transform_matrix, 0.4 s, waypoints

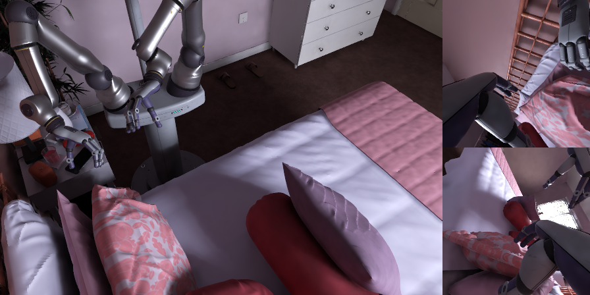R 432 -332 349, 56 -11 -82, 35 93 12, 89, tips 16 -1 137, 27 104 138, 5 104 138, -17 105 134. L 480 -100 496, 74 -8 -67, -40 74 -53, 106, tips 17 12 136, 28 -115 137, 5 -116 138, -18 -116 134. Camera 1262 -139 1264, -60 24 -77, 37 93 -1
right matrix: -0.749 0.354 0.560 0.432 0.358 0.928 -0.109 -0.332 -0.558 0.119 -0.821 0.349; gripper: 0.089; thumb: 0.016 -0.001 0.137; index: 0.027 0.104 0.138; middle: 0.005 0.104 0.138; ring: -0.017 0.105 0.134
left matrix: -0.537 -0.405 0.740 0.480 -0.666 0.742 -0.077 -0.100 -0.518 -0.535 -0.668 0.496; gripper: 0.106; thumb: 0.017 0.012 0.136; index: 0.028 -0.115 0.137; middle: 0.005 -0.116 0.138; ring: -0.018 -0.116 0.134

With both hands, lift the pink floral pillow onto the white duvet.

right matrix: -0.671 -0.094 0.736 0.440 -0.016 0.993 0.113 -0.305 -0.741 0.064 -0.668 0.260; thumb: 0.017 -0.002 0.137; index: 0.027 0.105 0.139; middle: 0.005 0.105 0.138
left matrix: -0.622 -0.084 0.778 0.513 -0.265 0.958 -0.109 -0.241 -0.736 -0.274 -0.618 0.412
